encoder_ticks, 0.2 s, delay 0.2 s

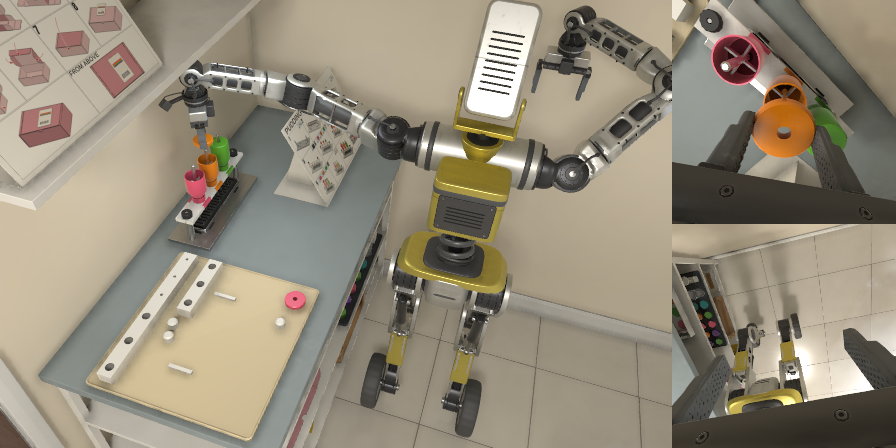R joints 144 40 -112 101 -48 98 -124, 366 -171 415, 0 0 -100, 0 -100 0, 110. L joints 114 72 55 44 -87 -104 3, 6 768 278, 0 0 -100, 87 50 0, 55. Torso joints 423. Base. Camera -1164 14 1250, 69 20 -70, 30 -95 2
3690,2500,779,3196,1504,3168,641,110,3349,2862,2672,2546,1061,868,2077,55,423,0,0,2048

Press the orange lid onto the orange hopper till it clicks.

3690,2500,779,3196,1504,3168,641,110,3275,2844,2809,2590,1020,925,2059,46,423,0,0,2048
